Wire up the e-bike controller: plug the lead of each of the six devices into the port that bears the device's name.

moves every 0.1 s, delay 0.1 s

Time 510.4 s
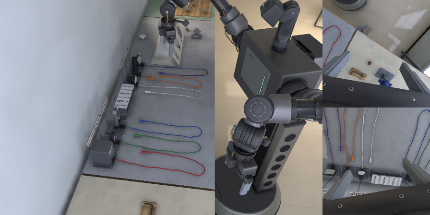C543 R510694563500600500524500403110e546620614 L565704382500600500524500403110e627621379

hold
R500498500 L500498500
R500494500e500494500 L500494500e500494500
R500488500e500488500 L500488500e500488500
R500483500e500483500 L501483500e500483500
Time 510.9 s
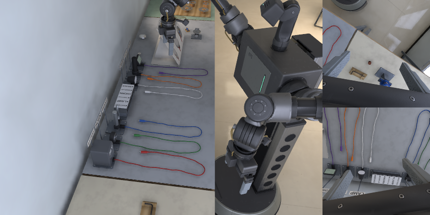C543 R510692563500600500524500403110e546619614 L565702382500600500524500403110e627620379

R501478501e501480500 L501478500e501480501
R501474501e502477499 L500475500e501477502
R500477500e501478499 L500477500e500479501
R500480500e500479500 L500479500e500480500
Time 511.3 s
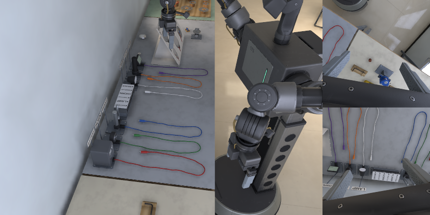C543 R510682563500600500524500403110e547610613 L565692382500600500524500403110e628611379

R500481500e499480500 L500481500e500480500
R500480500e500480500 L500480500e500479500
R500479500e500479500 L500479500e500479500
R500478500e500479500 L500478501e500479500
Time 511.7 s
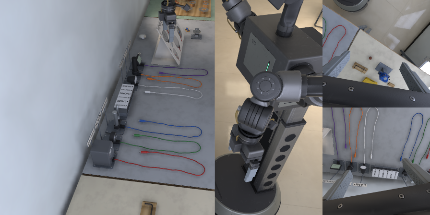C543 R510673563500600500524500403110e547601613 L565683382500600500524500403110e628602379

R500480500e500480500 L500480500e500480500
R500480500e500480500 L500480500e500480500
R500480500e500480500 L500480500e500480500
R500481500e499481501 L500481500e500480499
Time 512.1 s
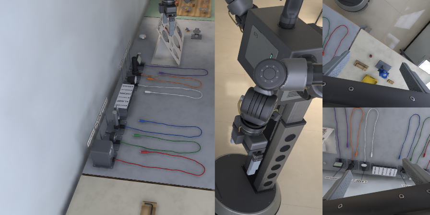C543 R510664563500600500524500403110e547592613 L565674382500600500524500403110e628593379

R501481500e499480501 L501480500e500480499
R501479500e500478500 L501479500e500479500
R500478500e501478500 L500478500e500478500
R500478500e500478500 L500478500e500478500
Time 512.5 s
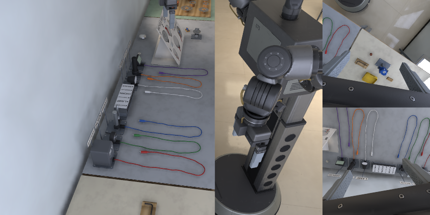C543 R510655563500600500524500403110e547584613 L565665382500600500524500403110e628584379

R500481500e499480501 L500481500e499480499
R500486500e497483502 L500486500e499483497
R500492500e498490501 L500492500e499489498
hold
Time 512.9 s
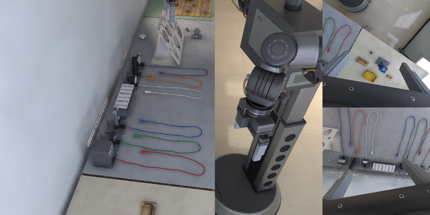C543 R510648563500600500524500403110e546575614 L565658382500600500524500403110e627576379

hold
hold
hold
hold
B500500508
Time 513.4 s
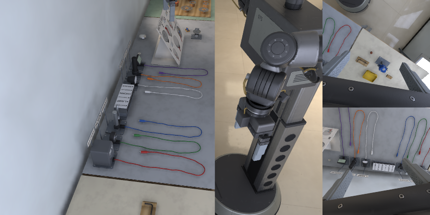C543 R510648563500600500524500403110e546574614 L565658382500600500524500403110e627575379

B500500523
B500500541
R500499497 L502501498 B500500554
L503501497 B500500561
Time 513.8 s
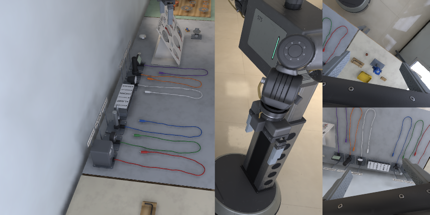C543 R506648552500600500532500405110e540574608 L577658377500600500532500405110e636575378

B500500561
B500500553
B500500539
B500500521
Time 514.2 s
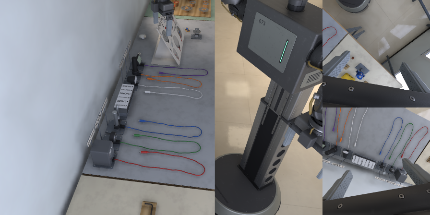C543 R503648527500600500548500412110e526574588 L603658367500600500548500412110e661575380

L497498503
R499500503
R499500502
hold
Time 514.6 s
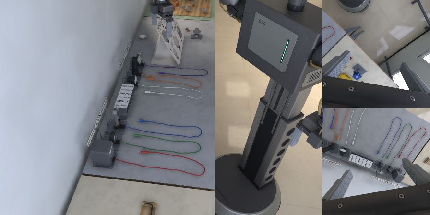C543 R502648525500600500550500413110e523574584 L605658367500600500550500413110e666575381

hold
hold
L500500500
hold
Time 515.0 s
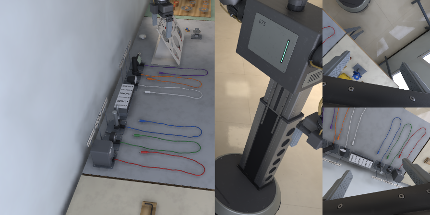C543 R502648525500600500550500413110e523574584 L606658367500600500550500413110e666575381

hold
hold
hold
R500499502
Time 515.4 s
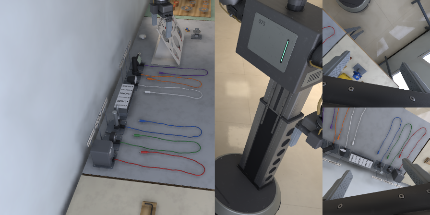C543 R502648525500600500550500413110e523574584 L605658367500600500550500413110e666575381

R497497505499501501500
R494495509499502502500
R493494514499503503500e508496511
R491492517498504503500e511495516
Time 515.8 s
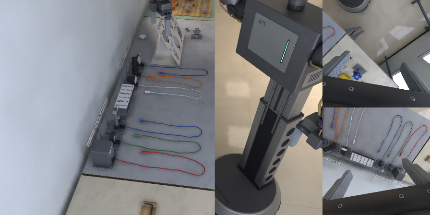C543 R500646528498600499548500412110e524574586 L605658367500600500550500413110e666575381

R490490520498504504500e512496519
R489489524497505504500e513497522
R489489528497506504500e515498526
R488489531496506505500e517499528
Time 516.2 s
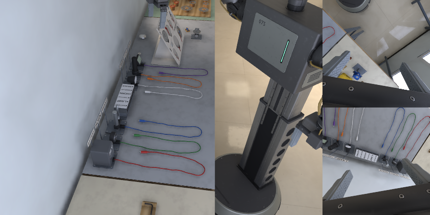C543 R496642537492600495542499409110e529572595 L605658367500600500550500413110e666575381

R488490534496506505500e518502531
R489490536495507505500e519504533
R490492539495507505500e521507535
R492494540494507505500e522510536
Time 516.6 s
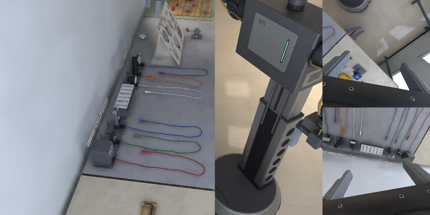C543 R490638552484598489533495406110e536573608 L605658367500600500550500413110e666575381

R493497539493507505500e522515537
R494501538493506504500e521519536
R495505537492505504500e520523535
R496509534491505503500e518527535
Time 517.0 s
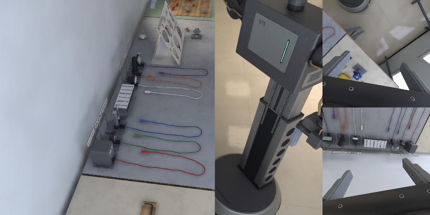C543 R487638569477595480525486404110e545580625 L605658367500600500550500413110e666575381

R497513530491504503500e515530532
R497519526492503502500e513533529
R497528526493506500500e509534524
R498539528496510497500e506532519
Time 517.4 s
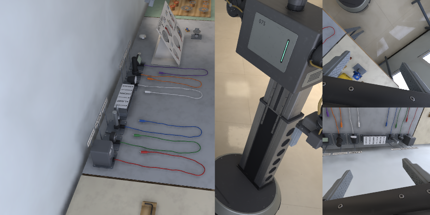C543 R485645582473591469520473406110e552593639 L605658367500600500550500413110e666575381

R500545528499512494500e504529515
R502548525500512493500e502528512
R504550520500510493500
R507551515500509493500e499529509
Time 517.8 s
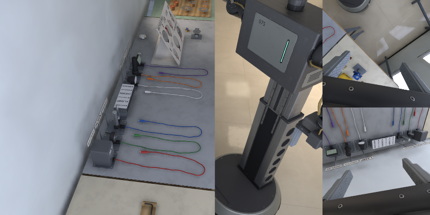C543 R485664593475592470501469405110e554607646 L605658367500600500550500413110e666575381

R509551510500508493500e497527506
R509550506501507493500e494528504
R510549502502505493500e492527502
R511547498502504493500e489525498
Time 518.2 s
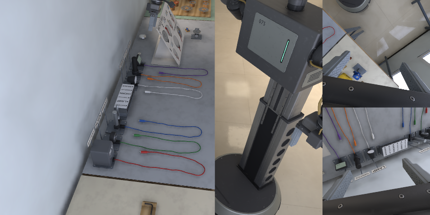C543 R489686597482594473488470405110e552619649 L605658367500600500550500413110e666575381

R511544496503502493500e488524498
R511540494503501494500e487522496
R511537493504501495500e487519496
R511534493504500495500e486517495
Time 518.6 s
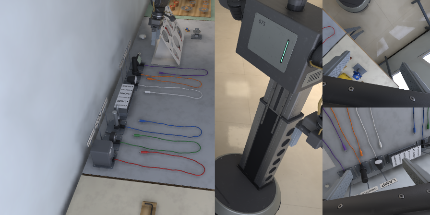C543 R493705595490597477482476405110e548629649 L605658367500600500550500413110e666575381

R510530493504499495500e485514493
R510527493505499496500e486511493
R509524494505499497500e487509493
R508522495505498498500
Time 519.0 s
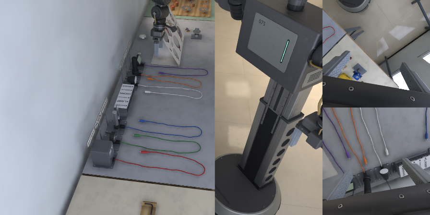C543 R497718592496599484482484403110e542635645 L605658367500600500550500413110e666575381

R507519497505498498500
R507516498505498498500
R505513499505498499500e491505494
R504511499504498500500e491503495
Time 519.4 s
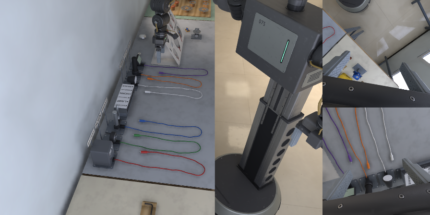C543 R500726591499600491484491402110e537639642 L605658367500600500550500413110e666575381

R503509500504499500500e492499494 Le500499500
R503507501504499499500e492499495
R502505501504499500500e493499496
R502505501503499500500e495500497
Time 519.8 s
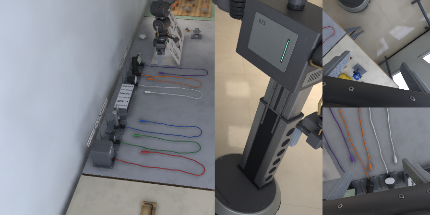C543 R502729591500600497486497401110e534640640 L605658367500600500550500413110e666574381

R502504501e497500498
R501502501501499500500e498500499
Re498500500
hold
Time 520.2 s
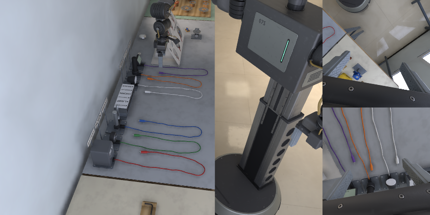C543 R502731591500600500488500401110e532640639 L605658367500600500550500413110e666574381

hold
hold
R494506495500500500460
R486513489500500500460
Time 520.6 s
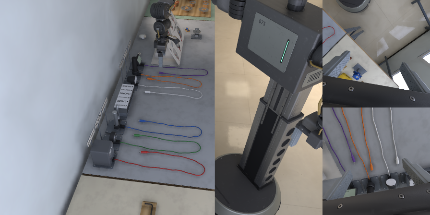C543 R502731591500600500488500401110e532640639 L605658367500600500550500413110e666574381

R476521481500500499460
R468527475500500499460e467506468
R466532473500500500460
R468535475500500501460
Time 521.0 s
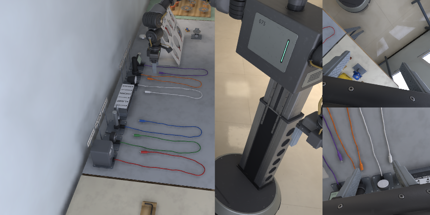C543 R491741582501600500488500401063e521642628 L605658367500600500550500413110e666574381

R475541480500500501465
R481543485
R488537491
R493527495
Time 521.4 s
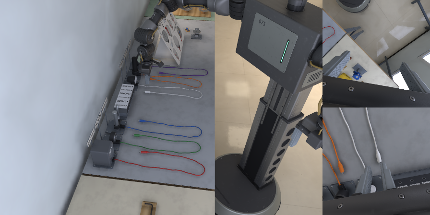C543 R481758574501600500488500401021e511650613 L605658367500600500550500413110e666575381

R497514498500500500500
hold
hold
R501499500
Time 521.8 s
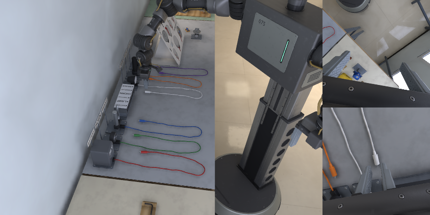C543 R479764573501600500488500401021e510655609 L605658367500600500550500413110e666574381

hold
hold
R501507500
R502514499
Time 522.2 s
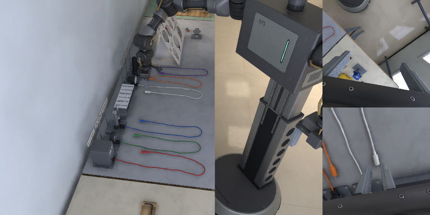C543 R479764573500600500488500401021e510655609 L605658367500600500550500413110e666575381

R503520499
R502523499500501501500e498511491
R501520500
R500512500
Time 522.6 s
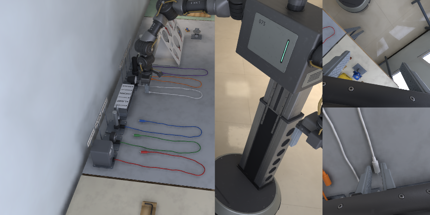C543 R481773572500600500487500401021e509659606 L605658367500600500550500413110e666575381

R500505500
hold
R500500500
R500500500500500500480
hold
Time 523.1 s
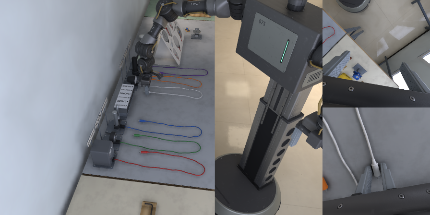C543 R480775573500600500487500401021e509661605 L605658367500600500550500413110e666574381

hold
hold
hold
hold
R500491498
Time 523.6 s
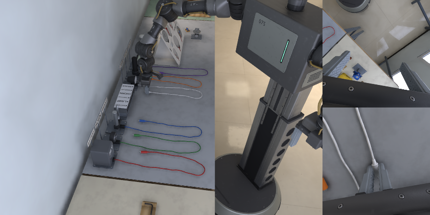C543 R480775573500600500487500401012e509661605 L605658367500600500550500413110e666575381

R498481493
R495473483
R492469473
R488476462
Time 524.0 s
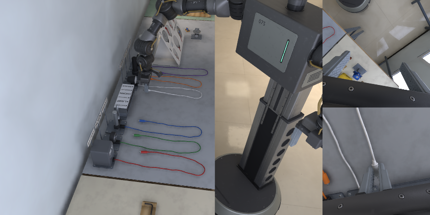C543 R479768569499600500487500401012e508657605 L605658367500600500550500413110e666575381

R485487454
R484496450e484501455
R484500450
R485500450
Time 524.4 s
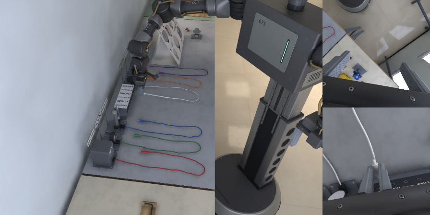C543 R474761551500600500487500401012e503656591 L605658367500600500550500413110e666574381

R486501455
R487504469500499501500
R489508485
R493507495
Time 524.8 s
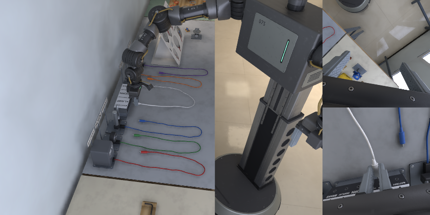C543 R468762532500600500487500401012e500659572 L605658367500600500550500413110e666574381

hold
hold
hold
R498499501
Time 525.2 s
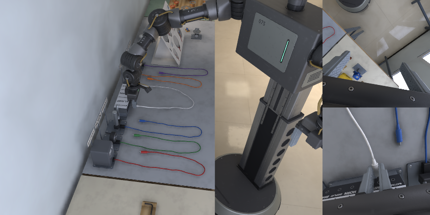C543 R466764531499600500488500401012e500660569 L605658367500600500550500413110e666574381

R495499502
R494499502
R493499501
R492500501
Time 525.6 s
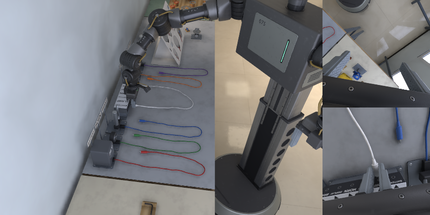C543 R464764531499600500488500401012e500660568 L605658367500600500550500413110e666574381

R491500501
R489499502
R486499502500500503500
R482500503501500504500
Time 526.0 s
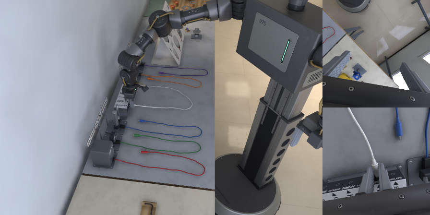C543 R463764531501600500488500401012e500661565 L606658367500600500550500413110e666574381

R480500503501501505500
R483499503
R484499502
R490499502500500503500
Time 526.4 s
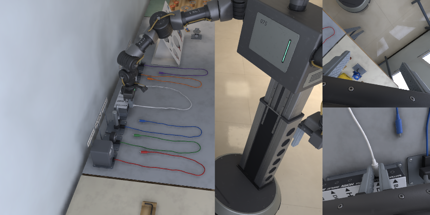C543 R461764532500600501488501401012e500662563 L607658367499600500550500413110e666574381

R496499501499500502500
R499499500499500501500
R501499500
hold
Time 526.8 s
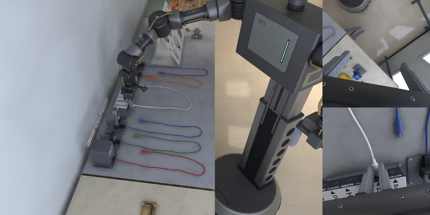C543 R461764532500600500488500401012e500661566 L605658367500600500550500413110e666574381

hold
R501499500500500500510
R501499500500500500509
hold
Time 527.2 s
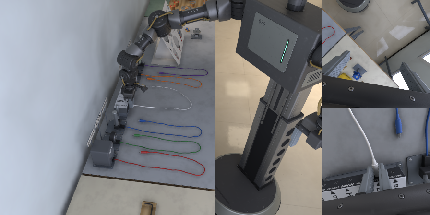C543 R461764532500600500488500401012e500661566 L605658367500600500550500413110e666574381

hold
hold
hold
hold
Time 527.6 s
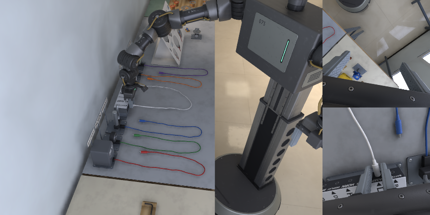C543 R462763532500600500488500401021e500661566 L605658367500600500550500413110e666574381

R502491500
R505482497e496485507
R513481485
R523488471
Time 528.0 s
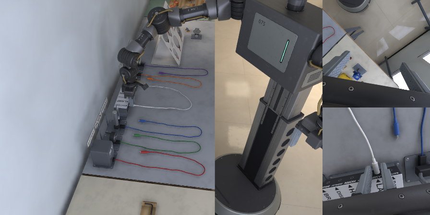C543 R463759530499600500488500401021e499658568 L605658367500600500550500413110e666575381

R528497461
R527506461e502513478
R519514471e504517481
R510516486e504516488
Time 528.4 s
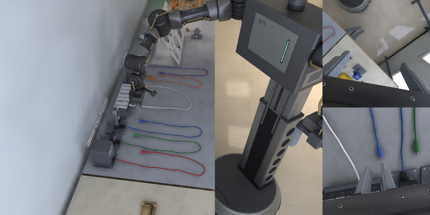C543 R474759515500600500488500401021e499659563 L605658367500600500550500413110e666574381

R504511496e503512495
hold
hold
hold
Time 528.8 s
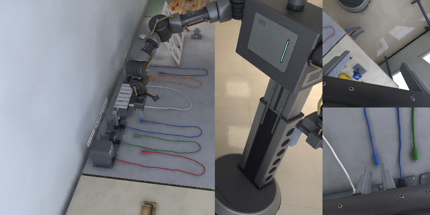C543 R476762513500600500488500401021e501663560 L605658367500600500550500413110e666574381

R501507499
R501515499500499500500
R501523499e507520493
R500526500500499500500
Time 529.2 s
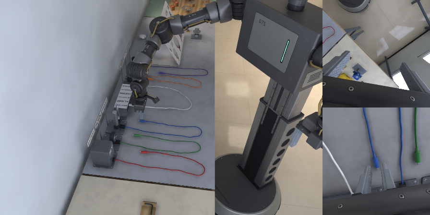C543 R476767513500600500489500401021e501665559 L605658367500600500550500413110e666574381

R501522501
R500513501
R500506500
hold
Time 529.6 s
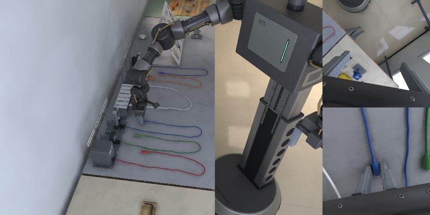C543 R476775513500600500489500401021e504672556 L605658367500600500550500413110e666574381

hold
R500499500500500500480
hold
hold
hold
